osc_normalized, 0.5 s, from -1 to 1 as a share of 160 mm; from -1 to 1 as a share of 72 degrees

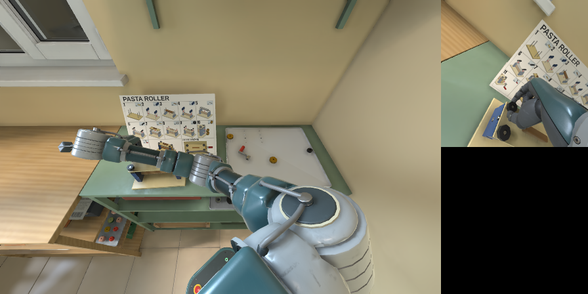R 624 5 125, 0 -1 -100, 81 -58 1, 9, tips 14 30 124, 15 65 126, 7 44 65, -10 41 58, -21 40 52. Base. Head -39 50. Camera 115 -50 618, 50 -40 -77, -63 -78 0

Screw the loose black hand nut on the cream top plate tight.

[-0.007, -0.006, -0.011, -0.003, 0.012, 0.593, 0.67, -0.012, -0.070, 0.010, -0.007, 0.073, 0.014, 0.001, 0.000, 0.019, 0.000, -0.002, 0.010, 0.000, -0.006, 0.014, 0.000, 0.000, 0.000, 0.000, 0.000]
